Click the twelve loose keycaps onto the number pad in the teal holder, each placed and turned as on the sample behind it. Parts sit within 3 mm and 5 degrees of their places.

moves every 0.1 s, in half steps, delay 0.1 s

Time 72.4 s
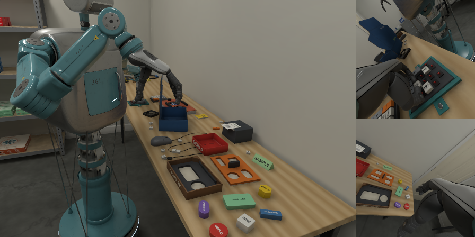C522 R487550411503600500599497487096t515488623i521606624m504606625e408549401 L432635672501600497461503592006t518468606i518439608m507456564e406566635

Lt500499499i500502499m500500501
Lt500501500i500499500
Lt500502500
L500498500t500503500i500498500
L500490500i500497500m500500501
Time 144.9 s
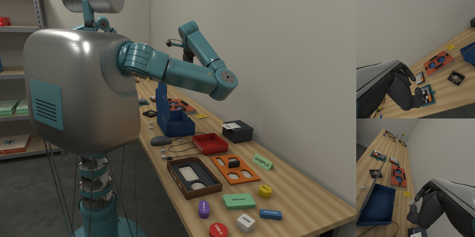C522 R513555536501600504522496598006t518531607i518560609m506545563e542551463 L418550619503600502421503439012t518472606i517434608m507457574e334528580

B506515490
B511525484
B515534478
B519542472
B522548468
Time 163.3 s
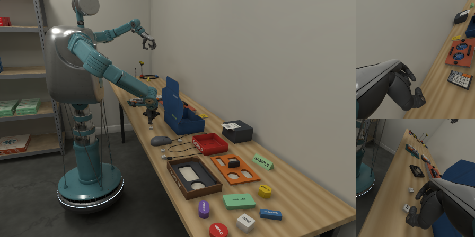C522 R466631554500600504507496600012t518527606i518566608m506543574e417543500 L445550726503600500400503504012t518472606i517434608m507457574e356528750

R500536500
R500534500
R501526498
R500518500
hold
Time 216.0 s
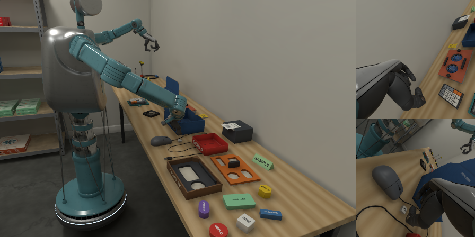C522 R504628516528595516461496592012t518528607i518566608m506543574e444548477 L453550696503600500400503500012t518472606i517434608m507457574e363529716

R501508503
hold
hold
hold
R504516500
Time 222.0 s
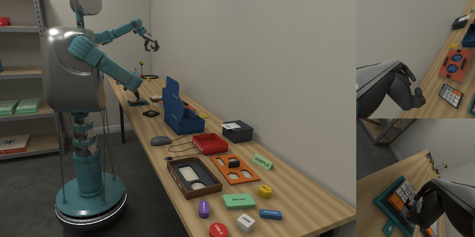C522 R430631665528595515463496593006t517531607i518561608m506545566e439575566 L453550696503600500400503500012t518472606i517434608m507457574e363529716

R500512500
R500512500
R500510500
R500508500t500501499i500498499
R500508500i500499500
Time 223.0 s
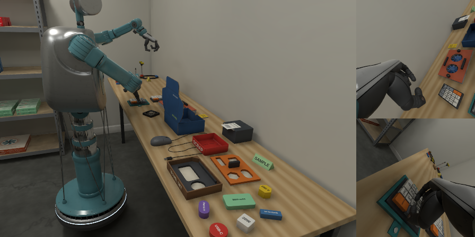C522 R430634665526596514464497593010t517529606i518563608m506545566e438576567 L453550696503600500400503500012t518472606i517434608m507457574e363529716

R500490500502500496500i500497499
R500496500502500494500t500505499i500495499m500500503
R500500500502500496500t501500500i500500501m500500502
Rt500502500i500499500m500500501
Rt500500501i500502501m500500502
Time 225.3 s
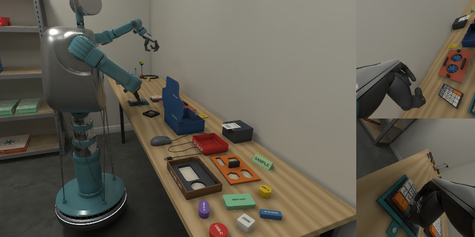C522 R430634665528595516462496592005t517532606i518560608m506543574e438576567 L453550696503600500400503500012t518472606i517434608m507457574e363529716

Rt500501499i500498499m500500499
Rt500505498i500497498m500500497
Rt501506498i501496498
Rm500500497
Ri501494498m500500497
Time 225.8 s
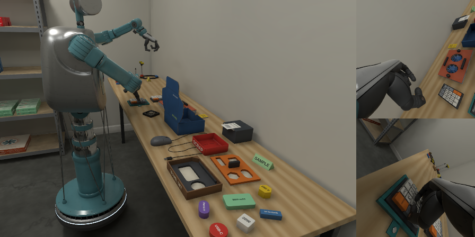C522 R430634665528595516462496592005t517532606i518561607m506544571e438576567 L453550696503600500400503500012t518472606i517434608m507457574e363529716

Rm500500497
hold
Rm500500497
hold
R501506498498504499500m500500497
R501506498498518499500
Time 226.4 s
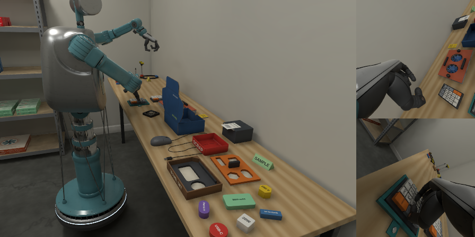C522 R430634665529595515463496593005t517532606i518560608m506544566e438577567 L453550696503600500400503500012t518472606i517434608m507457574e363529716

R501506498500532500500t501504498i501495498m500500498
R501506498500524500500t500501499i500498499m500500501
R501504498t500499500i500501500
Rt500498500
R501502498500502500500t500497500i499502500
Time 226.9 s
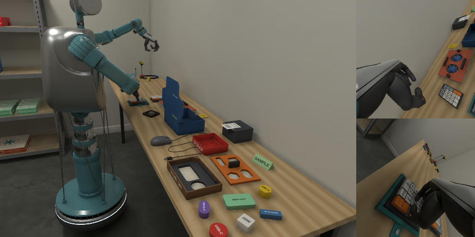C522 R430634665530595511477496597005t517532606i518561607m506544566e435579567 L453550696503600500400503500012t518472606i517434608m507457574e363529716

R501494498t500497501i499504501
R500488500t501501501i500501501m500500508
Rt501503499i501497499
R499496502t501505498i501494498m500500503
Rt500501500i500499500m500500502
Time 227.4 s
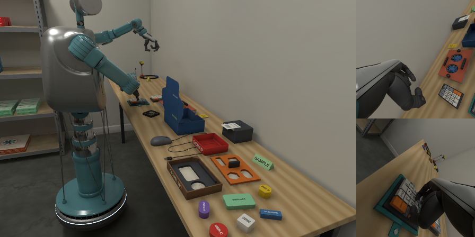C522 R430633665531595511478496597005t518532606i518561607m506543573e435579566 L453550696503600500400503500012t518472606i517434608m507457574e363529716

R500500500i499502501
hold
hold
Rt500505500i501495500
R503502499
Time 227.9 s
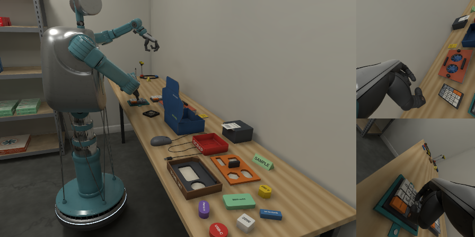C522 R430632665531595511478496597002t518535607i518559608m506543574e435579566 L453550696503600500400503500012t518472606i517434608m507457574e363529716

R504504500i501495500
R504504502i500495500
R501504503i500495500
R500506500t500501500i500495500
R500508500t500502500
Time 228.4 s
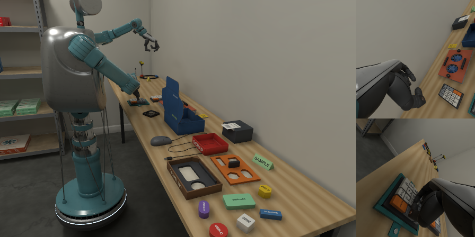C522 R431633665531595511478496597000t518538606i519552608m506543574e435579567 L453550696503600500400503500012t518472606i517434608m507457574e363529716

R501514498t500504500
R501518498t500504500
R503522497498500499500t500504500
R503526497t501500500i500499500
R503528497t501502499i500497499m500500499
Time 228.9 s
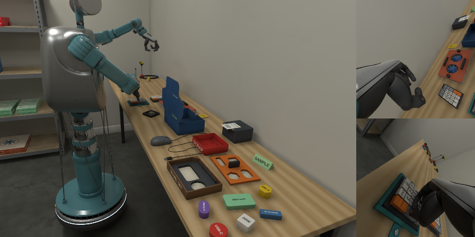C522 R431634666531594512477495597000t517540606i519551606m506543574e434579567 L453550695503600500400503500012t518472606i517434608m507457574e363529716

Rt501504498i501495498m500500497
hold
R502526494m500500497
Rm500500497
R502522494t501505499m500500497
R502506494m500500497
R500488494
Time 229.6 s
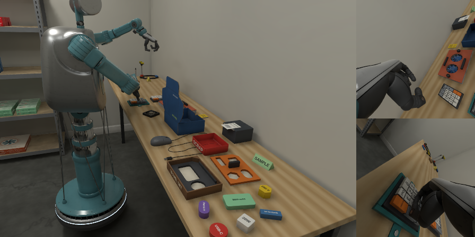C522 R431634666530595511477496597000t517540605i520550606m507543568e435579567 L453550696503600500400503500012t518472606i517434608m507457574e363529716

R501468492497500501500t500499500i499502500m499500500e517486496
R499448491498500506500t500489502i498515502m500501503e528476494
R497426477496500520500t499481501i497523501m500500504e553452487
R495408465493500534500i497520500m500501504e572430478
R496406457491498537500t499489501m500500505e571422475
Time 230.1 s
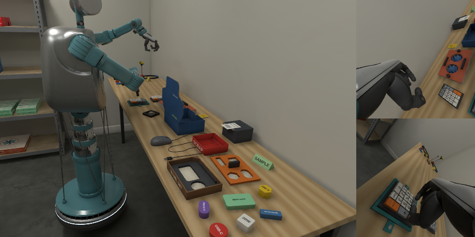C522 R430619661518598508478496597019t517524607i517571608m506544571e445570564 L453550696503600500400503500012t518472606i517434608m507457574e362528716

R493418458492498536500t500496500m500500503e556436474
R493440469495498524500e533460479
R495464481497500514500e516480487
R498484490e507492494
Re503500499
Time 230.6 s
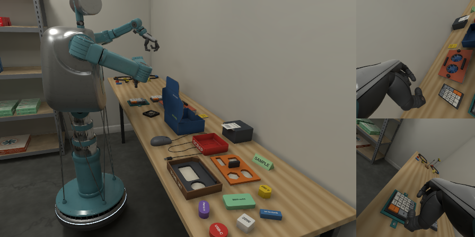C522 R428605653499600504478496597025t517520607i516575607m506544574e454560559 L453550696503600500400503500012t518472606i517434608m507457574e362528716

hold
R500502500
hold
hold
hold
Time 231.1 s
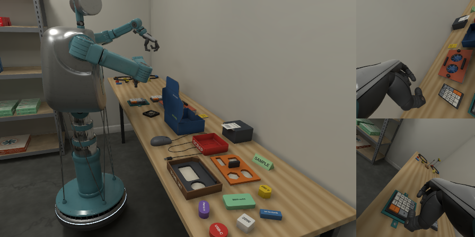C522 R428605653499600504478496597025t517520607i516575607m506544574e454560559 L453550696503600500400503500012t518472606i517434608m507457574e363529716

hold
hold
hold
hold
hold
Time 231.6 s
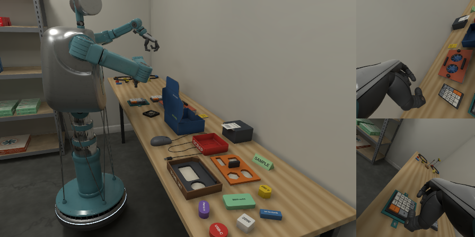C522 R428605653499600504478496597025t517520607i516575607m506544574e454560559 L453550696503600500400503500012t518472606i517434608m507457574e363529716

done
